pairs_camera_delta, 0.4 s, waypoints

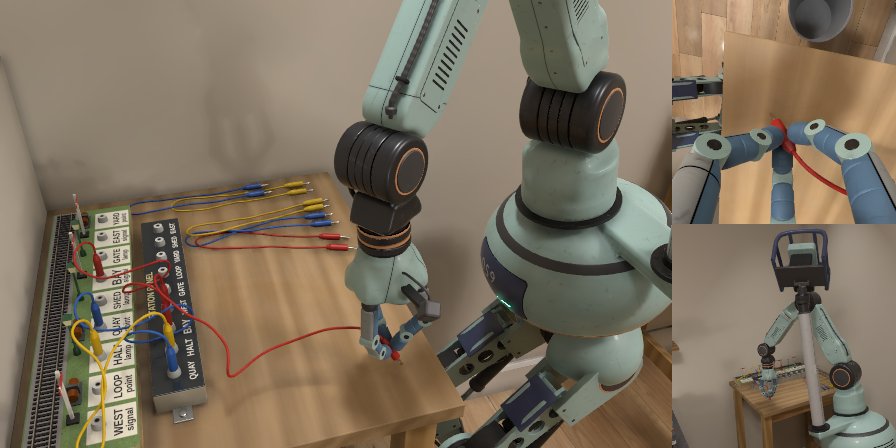R 65 146 784, 8 84 54, -100 4 8, 6, tips 0 -9 145, 12 5 146, -10 4 146. Base. Camera 612, 0 -83 -55

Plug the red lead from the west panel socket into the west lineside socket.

position x=-131 y=-37 z=-77 rotation rx=-0.6 ry=-16.7 rz=+8.0 grip=-6 thumb thumb_x=+0 thumb_y=+5 thumb_z=-3 index index_x=-14 index_y=-6 index_z=-7 middle middle_x=+14 middle_y=-3 middle_z=-8 | base forward=+0 left=+0 turn_left=+0.0
